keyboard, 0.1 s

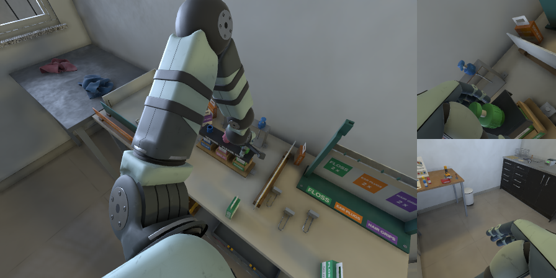R 549 191 -175, 68 73 12, -6 21 -97, 81, tips 13 -10 103, 18 89 104, 3 90 105, -11 90 102. L 142 570 426, -1 100 -1, -52 -2 -85, 55, tips 12 -5 104, 18 -73 105, 3 -73 105, -10 -73 102. Base. Head 58 50. Camera 1516, 0 77 64, 100 0 0

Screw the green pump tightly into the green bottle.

R> d1 L> q9 x2 index 0 2 0 middle 0 1 0 ring 0 2 0
